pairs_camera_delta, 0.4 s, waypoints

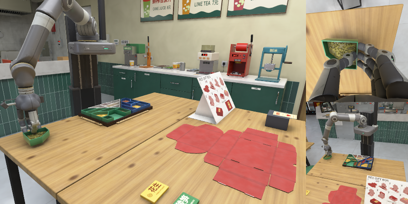R -575 129 929, 0 97 26, -73 -18 66, 0, tips 0 -11 175, 30 9 178, 0 10 178, -30 10 178. Base. Camera 448, 2 -96 -28

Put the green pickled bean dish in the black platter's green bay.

position x=+9 y=-40 z=-5 rotation rx=-0.1 ry=-3.8 rz=-1.1 thumb thumb_x=+0 thumb_y=+17 thumb_z=-8 index index_x=+0 index_y=-9 index_z=-4 middle middle_x=+0 middle_y=-8 middle_z=-3 ring ring_x=+0 ring_y=-8 ring_z=-3
